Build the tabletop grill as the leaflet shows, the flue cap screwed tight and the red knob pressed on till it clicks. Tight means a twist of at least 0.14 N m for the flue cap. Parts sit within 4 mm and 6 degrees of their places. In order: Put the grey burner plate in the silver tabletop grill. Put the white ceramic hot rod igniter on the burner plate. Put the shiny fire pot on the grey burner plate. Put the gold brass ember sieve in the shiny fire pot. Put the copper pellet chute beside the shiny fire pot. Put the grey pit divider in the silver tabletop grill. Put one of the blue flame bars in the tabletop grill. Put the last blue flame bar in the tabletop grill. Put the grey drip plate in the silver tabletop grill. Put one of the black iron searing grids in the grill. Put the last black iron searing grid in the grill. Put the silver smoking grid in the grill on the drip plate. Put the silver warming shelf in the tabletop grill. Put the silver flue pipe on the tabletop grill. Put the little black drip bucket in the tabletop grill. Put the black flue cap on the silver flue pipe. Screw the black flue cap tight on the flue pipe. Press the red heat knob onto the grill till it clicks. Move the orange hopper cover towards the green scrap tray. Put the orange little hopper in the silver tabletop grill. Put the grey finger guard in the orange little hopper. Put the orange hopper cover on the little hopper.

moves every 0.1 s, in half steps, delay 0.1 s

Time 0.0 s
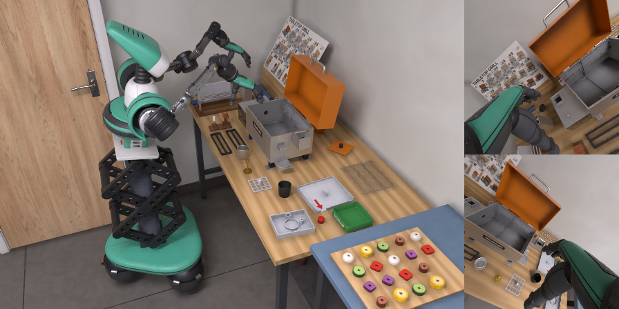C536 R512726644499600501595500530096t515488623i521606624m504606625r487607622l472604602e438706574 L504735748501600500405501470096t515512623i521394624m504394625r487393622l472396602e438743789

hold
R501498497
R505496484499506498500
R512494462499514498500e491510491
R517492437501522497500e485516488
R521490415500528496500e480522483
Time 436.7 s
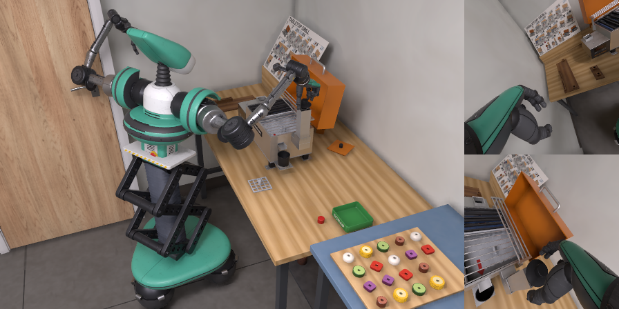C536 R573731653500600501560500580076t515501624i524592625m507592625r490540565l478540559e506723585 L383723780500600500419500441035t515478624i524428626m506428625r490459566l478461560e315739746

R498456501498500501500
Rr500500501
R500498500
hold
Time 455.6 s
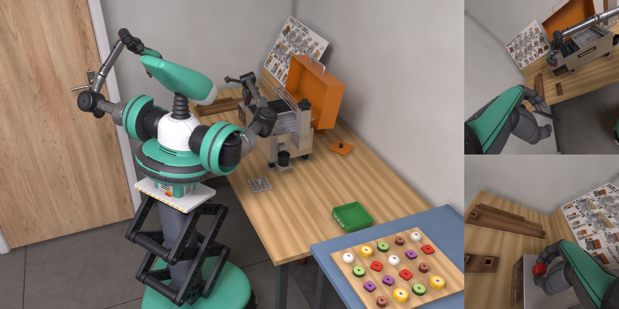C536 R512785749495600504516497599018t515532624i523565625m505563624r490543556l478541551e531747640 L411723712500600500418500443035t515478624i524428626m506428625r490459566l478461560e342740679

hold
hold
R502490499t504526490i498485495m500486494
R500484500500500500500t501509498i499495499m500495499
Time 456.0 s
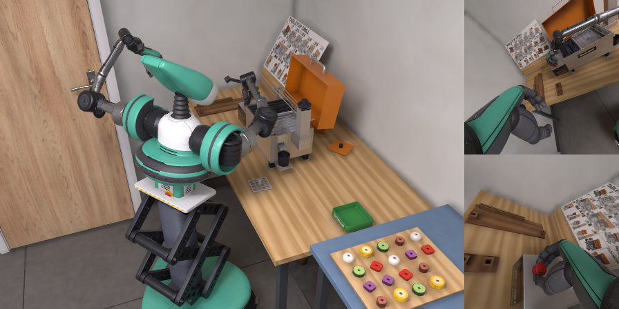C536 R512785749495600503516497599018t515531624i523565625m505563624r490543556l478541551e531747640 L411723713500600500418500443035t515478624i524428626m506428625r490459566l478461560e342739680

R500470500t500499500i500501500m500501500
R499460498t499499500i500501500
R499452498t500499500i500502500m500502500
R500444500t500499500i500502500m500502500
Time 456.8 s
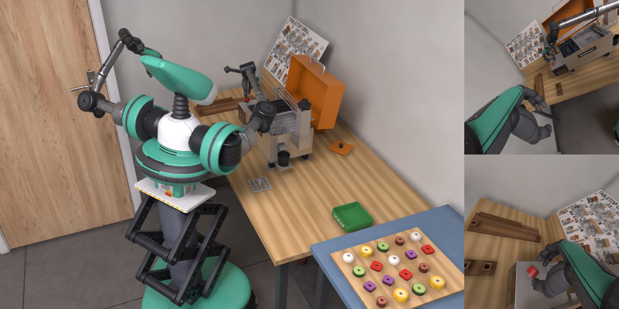C536 R513773749495600503516497599036t515522624i524574625m505572625r490542557l479539553e530741641 L411723712500600500418500443035t515478624i524428626m506428625r490459566l478461560e342739680

Rr500499507l500500503
Rr500499505
Rr500499503l500500502
Rr500500502
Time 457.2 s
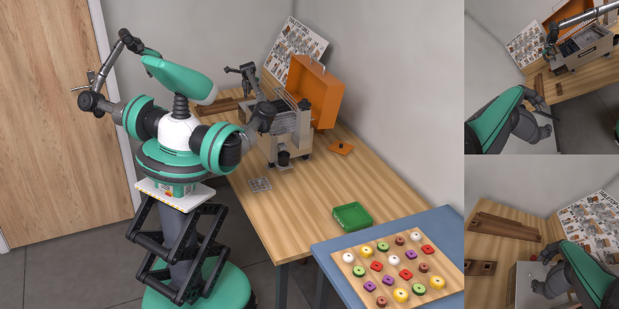C536 R513773749495600503516497599038t515520624i524573625m506573625r490540565l478539557e530741641 L411723712500600500418500443035t515478624i524428626m506428625r490459566l478461560e342739680

Rl500500502
hold
Rl500500502
hold
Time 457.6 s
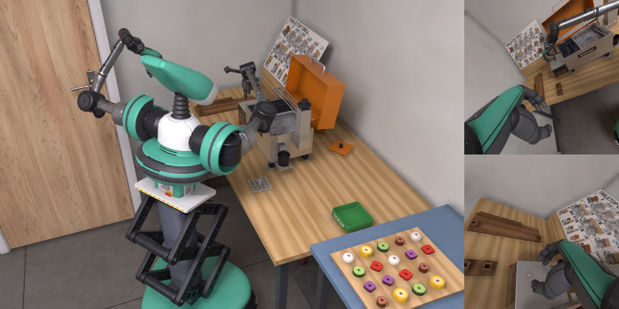C536 R513773749495600503516498599038t515520624i524573625m506573625r490540566l478539559e530741641 L411723712500600500418500443035t515478624i524428626m506428625r490459566l478461560e342739680

hold
Rl501500500
hold
hold
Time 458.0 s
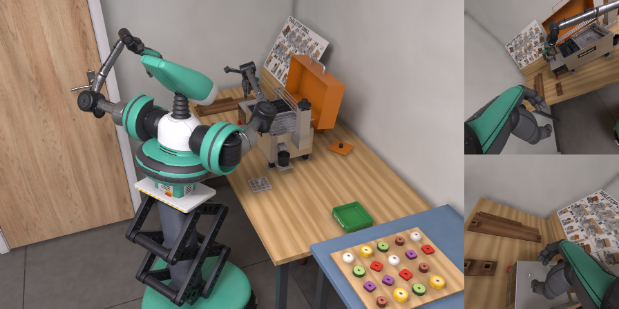C536 R513773749495600503516498599038t515520624i524573625m506573625r490540566l479539560e530741641 L411723712500600500418500443035t515478624i524428626m506428625r490459566l478461560e342739680

R502480495 L504500507t500504500i500496500m500496500
R504460486 L507500512500502500500t500505500i500495500m500494500
R510444468e533476481 L506500508m500495500
R519442445
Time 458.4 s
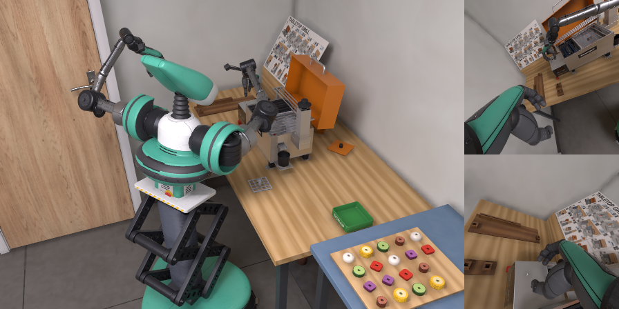C536 R513766746495600503516497599038t515520624i524573625m506573625r490540566l479539560e533739640 L412723714500600500417500444044t515483624i524424626m506423625r490459566l478461560e343739680

R525448423500502500500
R530458407
R534466401497502499500 L500498500
R534470396
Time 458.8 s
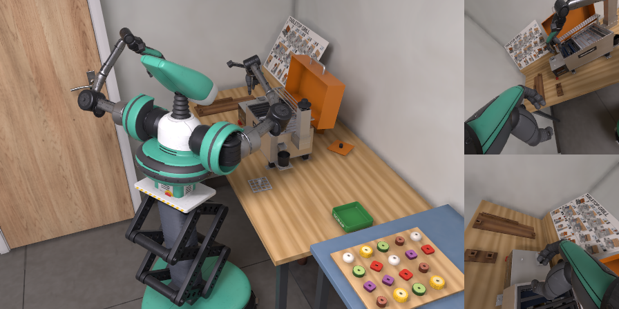C536 R519758731496600504517497598038t515520624i524573625m506573625r490540566l479539560e544738631 L412723714500600500417500444045t515483624i524423626m506423625r490459566l478461560e343739680

R533472395497502499500e560498425
R534472394497502499500e556494421
R534470394497502499500
R534470394496502500500
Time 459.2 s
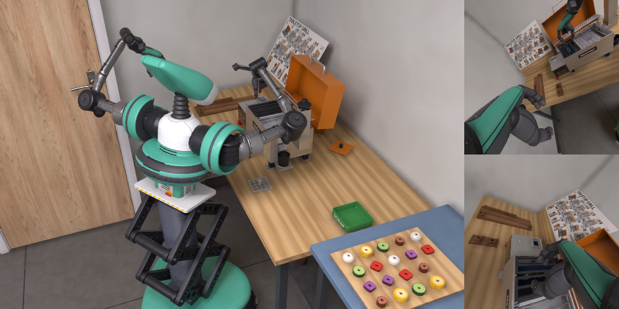C536 R526752710497600504519497598038t515520624i524573625m506573625r490540566l479539560e557738615 L412723714500600500417500444045t515483624i524423626m506423625r490459566l478461560e343739680

R534472394496502500500
R534472394497502499500
R533472395497502499500
R534470396497502499500
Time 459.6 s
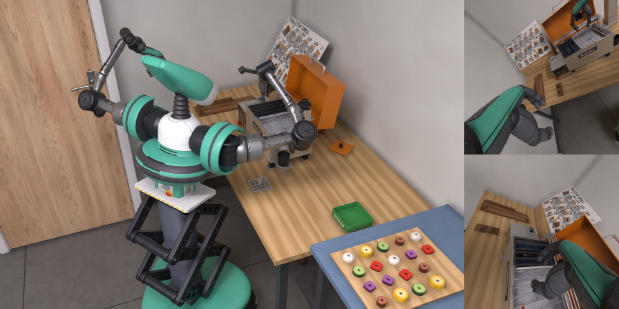C536 R533746688498600503521497598038t515520624i524573625m506573625r490540566l479539560e565739598 L412723714500600500417500444045t515483624i524423626m506423625r490459566l478461560e343739680

R535472395
R534472394497502499500e507490401
R534470394e500486396
R533468395497502499500
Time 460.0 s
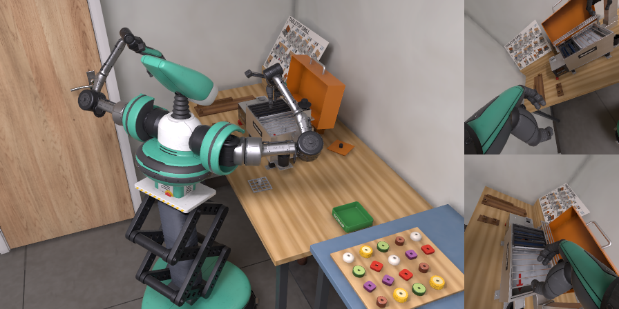C536 R542739664498600503522498597038t515520624i524573625m506573625r490540566l479539560e568737573 L412723714500600500417500444045t515483624i524423626m506423625r490459566l478461560e343739680

R533470395
R533472395496502500500
R534472394
R534470394498502501500
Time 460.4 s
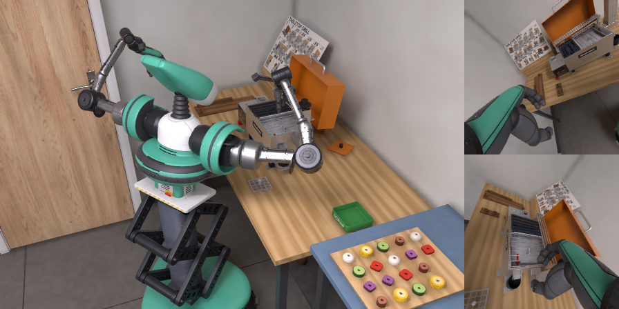C536 R548734645499600501524499597038t515520624i524573625m506573625r490540566l479539560e565735557 L412723714500600500417500444045t515483624i524423626m506423625r490459566l478461560e343739680

R533470395500502500500
R533470395499502498500
R533470395497502499500e438492417
R533472399497502499500e442498433
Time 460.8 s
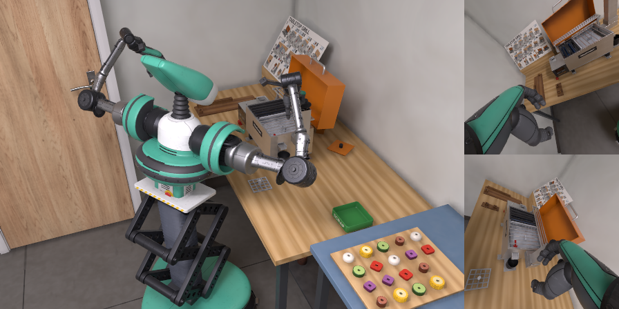C536 R556728620500600501525499597038t515520624i524573625m506573625r490540566l479539560e551732530 L412723714500600500417500444045t515483624i524423626m506423625r490459566l478461560e343739680

R529478417
R520482440498502501500
R510490468
R503496489
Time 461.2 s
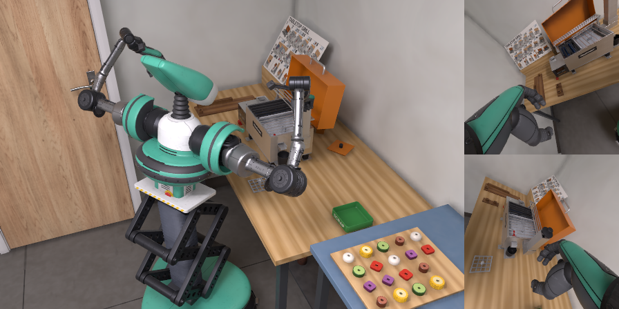C536 R561724607500600500527500596038t515520624i524573625m506573625r490540566l479539560e544732523 L412723714500600500417500444045t515483624i524423626m506423625r490459566l478461560e343739680

hold
hold
B500500499
B503501489
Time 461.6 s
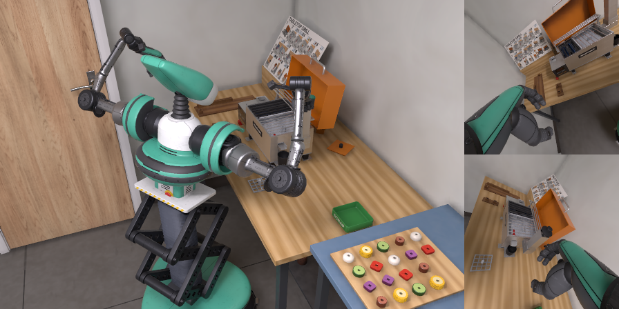C536 R561724607500600500527500596038t515520624i524573625m506573625r490540566l479539560e543732522 L412723714500600500417500444045t515483624i524423626m506423625r490459566l478461560e343739680

B507503471
B512505455
B514506448
B513506450
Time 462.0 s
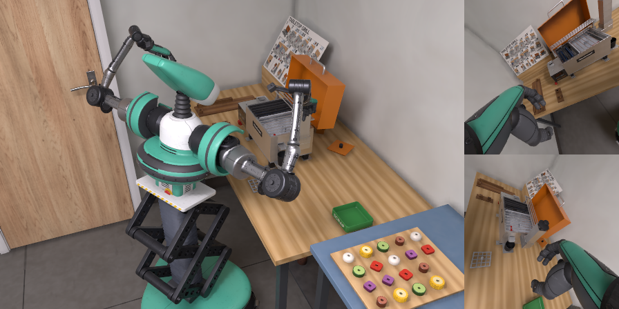C536 R562724599500600500536500593038t515520624i524573625m506573625r490540566l479539560e538732518 L424722720500600500412500452045t515483624i524423626m506423625r490459566l478461560e350739690

B510504462
B505502481
hold
hold
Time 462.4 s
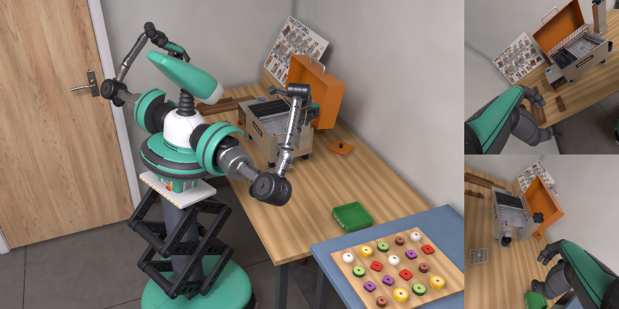C536 R563724593499600500544500590038t515520624i524573625m506573625r490540566l479539560e530732512 L436723725500600500409500460045t515483624i524423626m506423625r490459566l478461560e361739704

hold
R501500502
hold
hold
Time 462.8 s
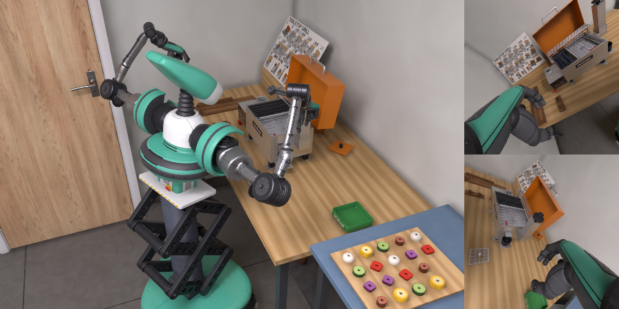C536 R563724593500600500544500590038t515520624i524573625m506573625r490540566l479539560e530732512 L436723725500600500409500460045t515483624i524423626m506423625r490459566l478461560e361739704

hold
hold
R501508502e495502498 L501508502e498504496
R502524504e489510497 L502524504e496516493
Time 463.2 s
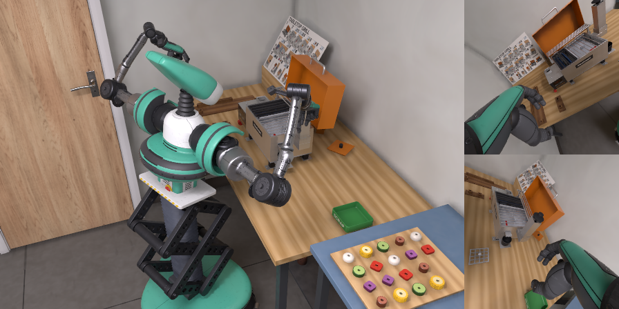C536 R563724592500600500544500590038t515520624i524573625m506573625r490540566l479539560e530732512 L436723725500600500409500460045t515483624i524423626m506423625r490459566l478461560e361739703

R502540504498500501500e482518496 L504540503498500501500e493526490
R504550503e480528497 L504550503e491532487
R504550503e484534499 L501550502e493536488
R501542502e488536502 L501542502500500500500e495536491
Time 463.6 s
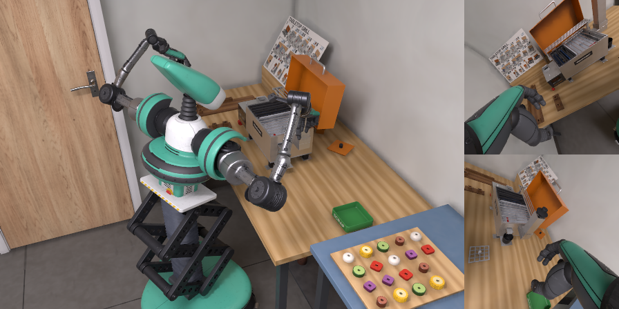C536 R563734593499600499544501590038t515520624i524573625m506573625r490540566l479539560e526737511 L436733725499600499409499460045t515483624i524423626m506423625r490459566l478461560e359746701

R500540500500500500500e493538504 L500540500e499536494
R500538500e496540505 L500538500e500534496
R500534500e497538506 L500534500500500500500e502532495
R500536500e497542508 L500536500e503536496
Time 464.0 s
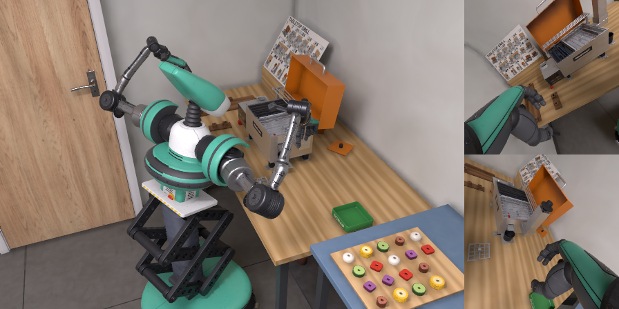C536 R563742593499600499544501590038t515520624i524573625m506573625r490540566l479539560e525743512 L437740725499600499409499460045t515483624i524423626m506423625r490459566l478461560e359751700

R500538500e500546509 L500538500e505540497
R499538498e497548508 L500538500e503540494
R497540499e497550508 L497540499e502540490
R496540497e500554509 L496540497e501540488
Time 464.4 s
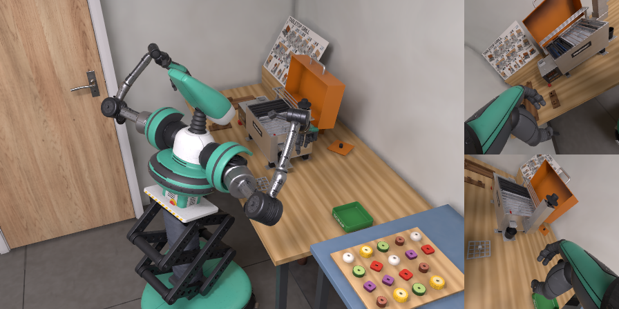C536 R563751593499600499544501590038t515520624i524573625m506573625r490540566l479539560e524755514 L437750725499600499409499459045t515483624i524423626m506423625r490459566l478461560e359761698

R496534497e504552512 L496534497e503540489
R498524496502500499500e509550513 L496522497502500499500e508536498
R495508496e509532509 L497508495e505520497
L497498495
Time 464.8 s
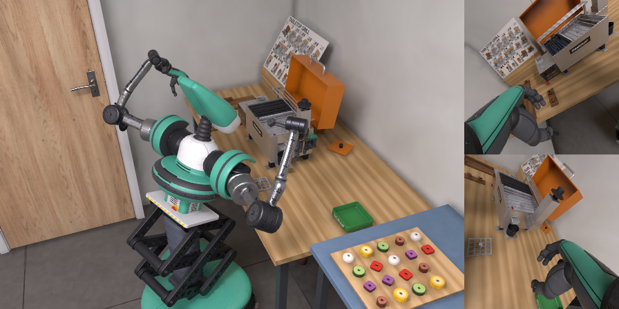C536 R563756593500600500544500590038t515520624i524573625m506573625r490540566l479539560e525764515 L436755725500600500409500460045t515483624i524423626m506423625r490459566l478461560e360767697

hold
hold
hold
L519514515494502497500
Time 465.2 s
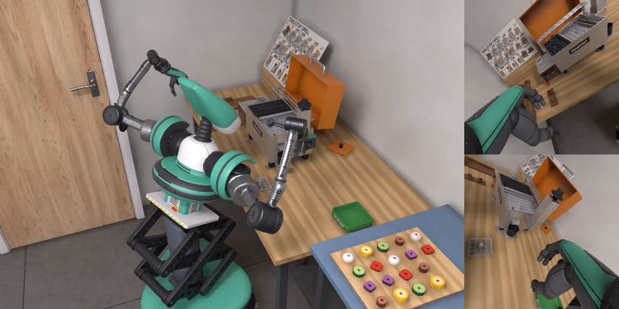C536 R562756592500600500544500590038t515520624i524573625m506573625r490540566l479539560e525765516 L435754724500600500409500460045t515483624i524423626m506423625r490459566l478461560e360768696

L535526527488502495500
L555540544480504492500
L571550553477506490500
L580558557474508489500
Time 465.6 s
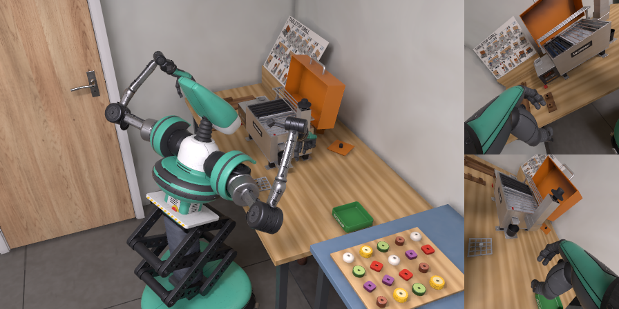C536 R562756592500600500544500590038t515520624i524573625m506573625r490540566l479539560e525765516 L444760730504599490408500462045t515483624i524423626m506423625r490459566l478461560e362767700

L581558559474506489500
L580558557474506489500
L580558557474506489500
L581558559474506489500
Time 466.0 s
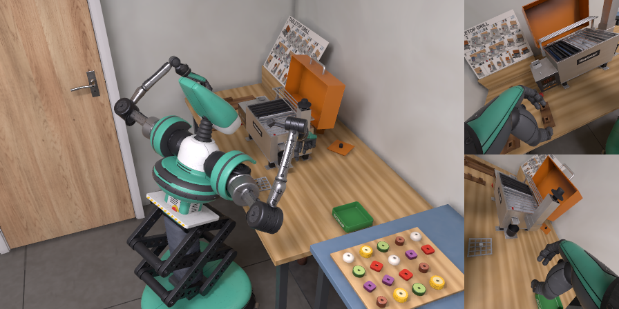C536 R562756592500600500544500590038t515520624i524573625m506573625r490540566l479539560e525765516 L461772742510595470406500467045t515483624i524423626m506423625r490459566l478461560e370769711

L581558559474506489500
L581558559474506489500
L580560557474506489500
L580560557473506487500
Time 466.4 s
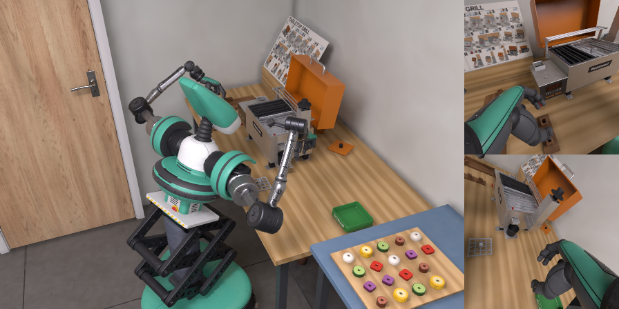C536 R562756592500600500544500590038t515520624i524573625m506573625r490540566l479539560e525765516 L480785755516585449404501472045t515483624i524423626m506423625r490459566l478461560e388778727

L580560557473506487500e593538544
L576560555474506489500
L571562549477506490500
L559570539481504490500
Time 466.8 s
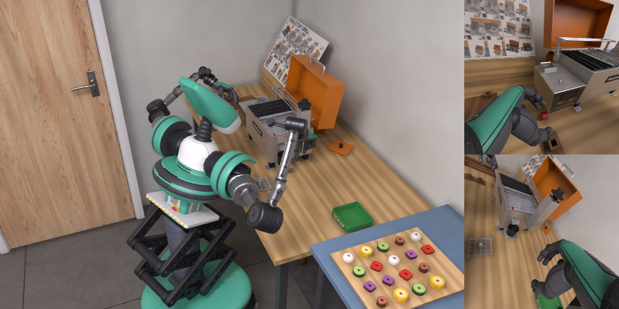C536 R562756592500600500544500590038t515520624i524573625m506573625r490540566l479539560e525765516 L496797765519572433403504476045t515483624i524423626m506423625r490459566l478461560e408786735

L546570532487504493500
L528560519494502497500
L514546509
L504526503
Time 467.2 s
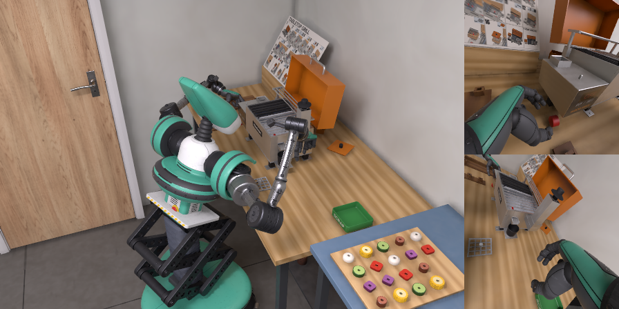C536 R563756593500600500544500590038t515520624i524573625m506573625r490540566l479539560e525765516 L503809770520566428403505478045t515483624i524423626m506423625r490459566l478461560e418791736

hold
hold
hold
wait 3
L506512481500502500500
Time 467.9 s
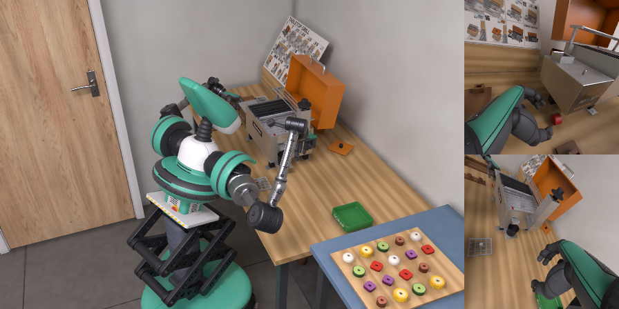C536 R562756592500600500544500590038t515520624i524573625m506573625r490540566l479539560e525765516 L503810770520567428403505478045t515483624i524423626m506423625r490459566l478461560e418792736

L511524465
L512528462501502502500
L510522468
L508520473500502500500
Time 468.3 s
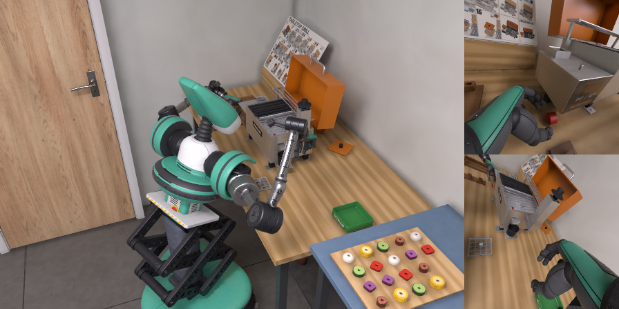C536 R562756592500600500544500590038t515520624i524573625m506573625r490540566l479539560e525765516 L504814765519567428402505479045t515483624i524423626m506423625r490459566l478461560e415794735

L505518479e487502498
L503510489
L500504496
hold
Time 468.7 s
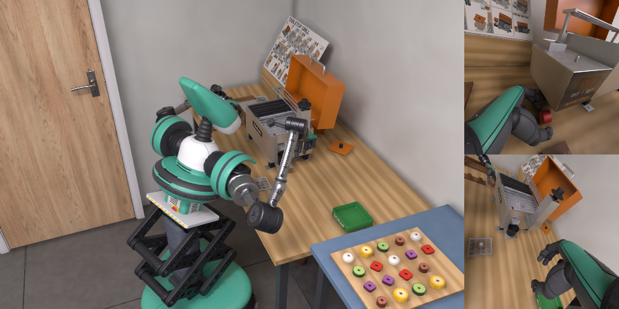C536 R562756592500600500544500590038t515520624i524573625m506573625r490540566l479539560e525765516 L506818760518567428402505480045t515483624i524423626m506423625r490459566l478461560e413795734

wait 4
L501500502
hold
hold
hold
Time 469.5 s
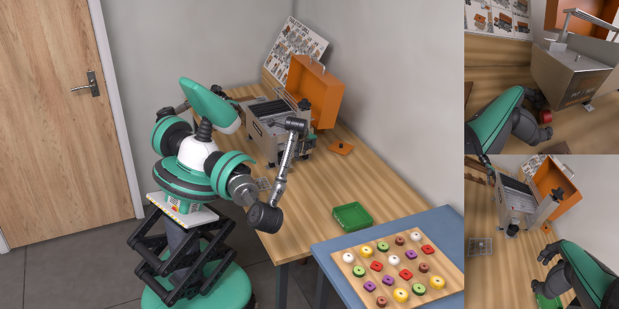C536 R563756592500600500544500590038t515520624i524573625m506573625r490540566l479539560e525765516 L506818760518567428402505480045t515483624i524423626m506423625r490459566l478461560e413795734

Lt500494500i500506500m500505500
hold
Lt500494500i500506500m500505500
Lt500496500i500506500m500505500
Lt500496500i500506500m500505500
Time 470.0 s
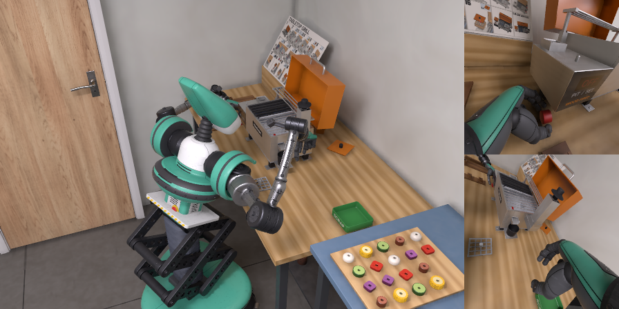C536 R562756592500600500544500590038t515520624i524573625m506573625r490540566l479539560e525765516 L506818760518567428402505480034t515477624i524430626m506428625r490459566l478461560e413795734

Lt500496500i500506500m500505500
Lt500496500i500507500m500505500
Lt500496500i500507500m500505500
Lt500501500i500501499m500505500
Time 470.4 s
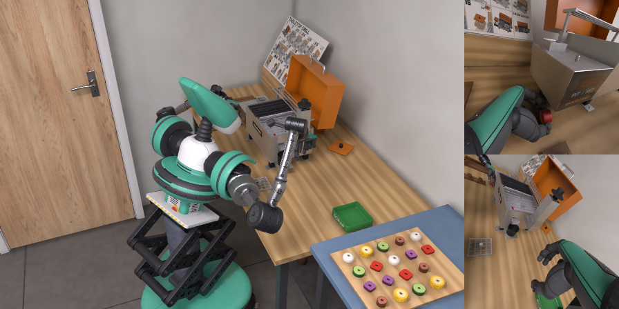C536 R562756592500600500544500590038t515520624i524573625m506573625r490540566l479539560e525765516 L506818760518567428402505480025t515474625i524435626m506433625r490459566l478461560e413795734

Lm500506500
Lt500494499i499506499m500502499
Lt501485497i499509499m500503498r500500497l501499498
Lt501479495i498511498m500505497
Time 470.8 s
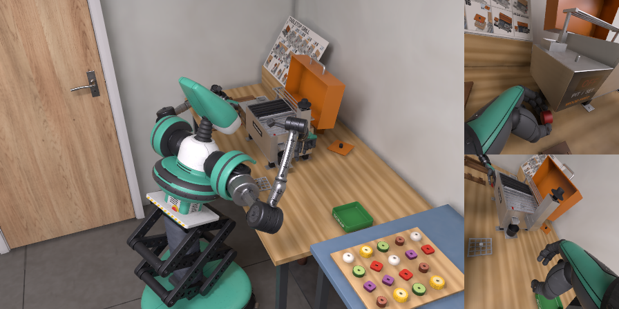C536 R562756592500600500544500590038t515520624i524573625m506573625r490540566l479539560e525765516 L506818760518567428402505480023t515476625i524437625m506438626r490459566l478461560e413795734

Lt502479494i498511496m499507497r500500497l501499497
L497496504i498512496m499508497r500500497l501500497
L496488509r500500497
L496480514i498513496r500500497l500500498
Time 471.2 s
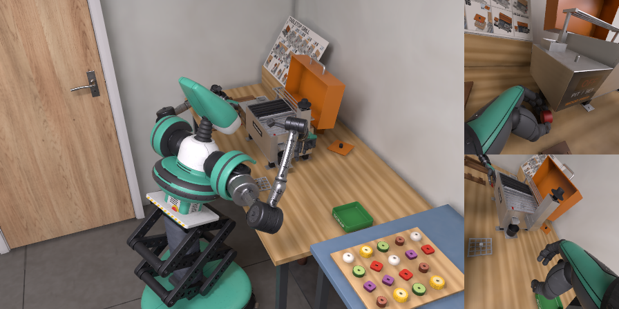C536 R562756592500600500544500590038t515520624i524573625m506573625r490540566l479539560e525765516 L506818761518567428402505480020t515473625i524438626m506437625r490459563l479460556e413795734

L494476514
L495480512r500499497l500500498
hold
Lr500499497l500499498
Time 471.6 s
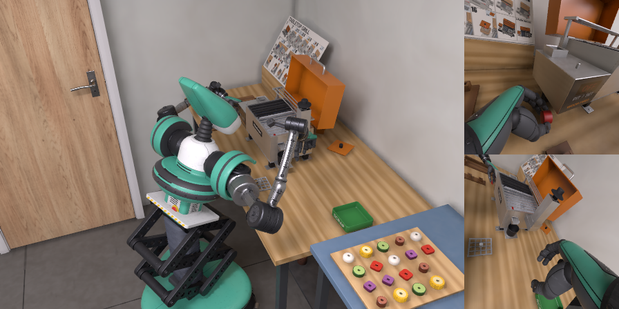C536 R562756592500600500544500590038t515520624i524573625m506573625r490540566l479539560e525765516 L505814763518567428402505480020t514473625i525439626m506437625r490459560l479460554e415793735

hold
hold
Lr500499499l500499499
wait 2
L496496505507500501500
L489492510515500503500
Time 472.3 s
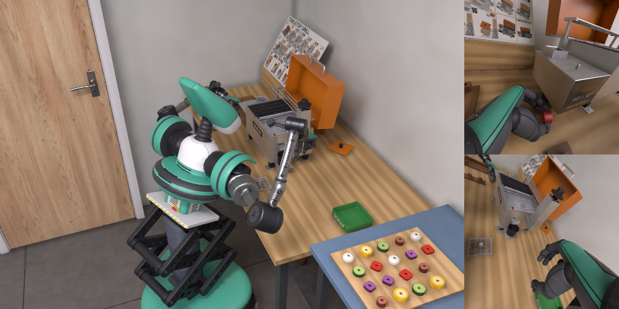C536 R563756592500600500544500590038t515520624i524573625m506573625r490540566l479539560e525765516 L504813764518567428402505480020t514473625i525439626m506437625r490458557l478459551e415793735

L483486516527500504500
L482484518534500505500
L481482519537498505500
L481484519537498505500
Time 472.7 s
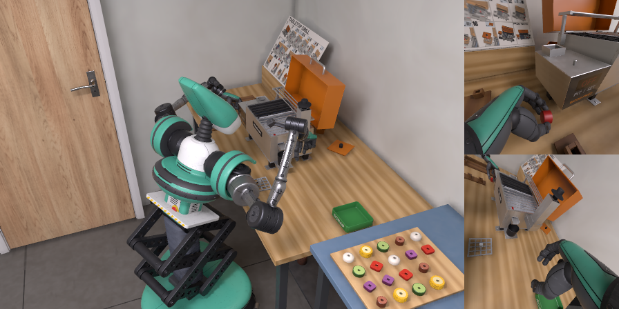C536 R562756592500600500544500590038t515520624i524573625m506573625r490540566l479539560e525765516 L501811768516581443402506481020t514473625i525439626m506437625r490458557l478459551e411790735

L482488516537500505500t504481494i497514495r499499499
L484490513537500505500
L487492509537500505500
L489494508537500505500
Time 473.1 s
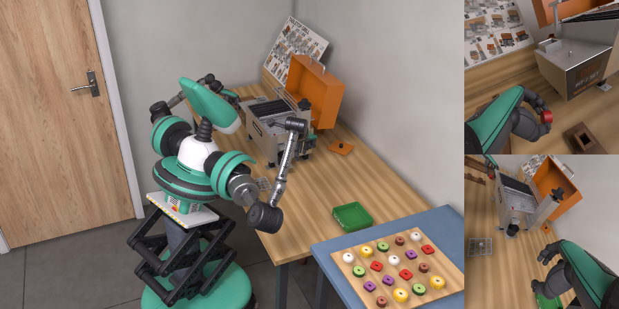C536 R563756592500600500544500590038t515520624i524573625m506573625r490540566l479539560e525765516 L498810772513593467402507482020t515473624i524439626m506438625r489457556l478458551e406787734

L490498507537500505500
L489500506537500505500
L491500505537500505500t503480495m500506498
L491500505537500505500
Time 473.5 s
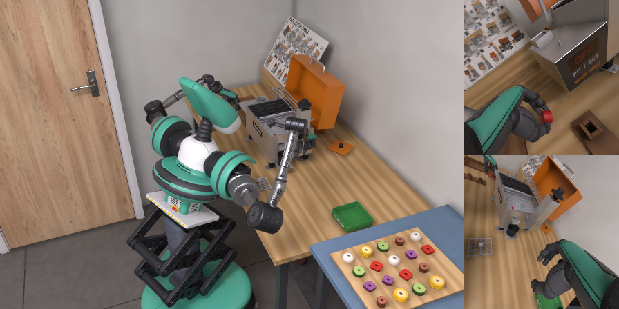C536 R563756592500600500544500590038t515520624i524573625m506573625r490540566l479539560e525765516 L495810774509599493402507483020t515474624i524439626m506438625r489457556l478458551e400785732

L491502505537498505500
L491504505537498505500
L493506504537500505500
L493508504537500505500
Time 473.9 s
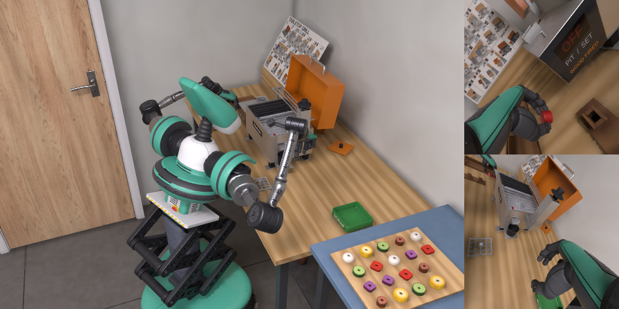C536 R562756592500600500544500590038t515520624i524573625m506573625r490540566l479539560e525765516 L493810776505598520402508484020t515474625i524439626m506437625r489457556l478458551e394783730

L493510504537500505500
L495512503537500505500
L495518503537500505500
L496520502535500506500
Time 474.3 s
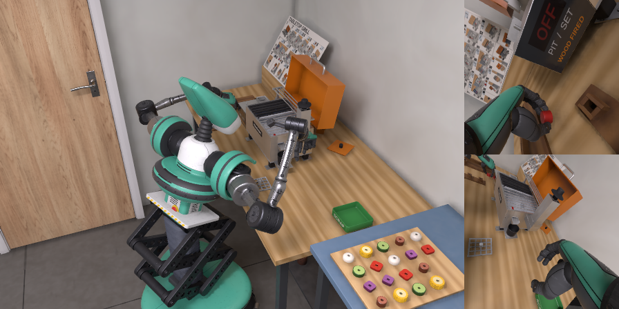C536 R562756592500600500544500590038t515520624i524573625m506573625r490540566l479539560e525765516 L492813778500588548401508487020t515473625i524439626m506437625r489457556l478458551e388781727

L496518502530500505500
L498516501522500502500
L498510501512500501500
hold
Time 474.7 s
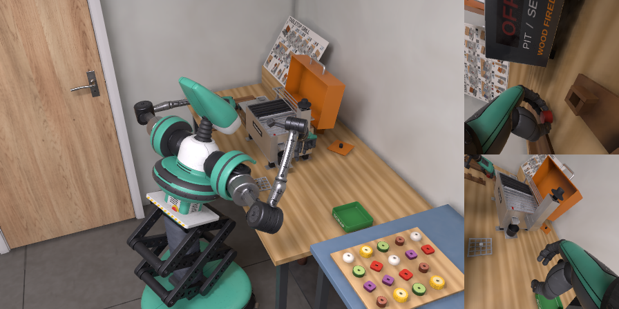C536 R562756592500600500544500590038t515520624i524573625m506573625r490540566l479539560e525765516 L492816779499579561401508488020t515473625i524439626m506437625r489457556l478458551e387782726

hold
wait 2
L499506498
L499512498
L500510500
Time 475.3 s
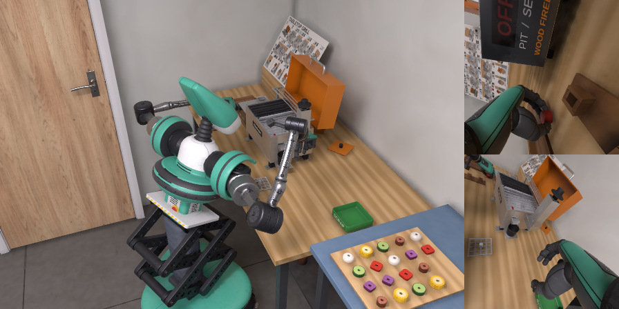C536 R562756592500600500544500590038t515520624i524573625m506573625r490540566l479539560e525765516 L491817779499579561401508488020t515473625i524439626m506437625r489457556l478458551e387782726

hold
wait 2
Lt501490498i499507498m500503499
Lt500499500i500501500m500501500
Lt500501500i500499500m500499500
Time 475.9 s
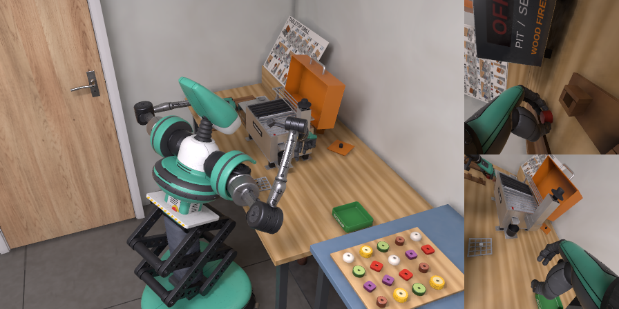C536 R562756592500600500544500590038t515520624i524573625m506573625r490540566l479539560e525765516 L492818779499579561401508488021t515474625i524439626m506437626r489457556l478458551e387782726

Lt500501500i500498500m500498500
Lt500501500i500498500m500497500
Lt500502500i500497500m500497500
Lt500507499i499489499m500492499r500502503l500501502
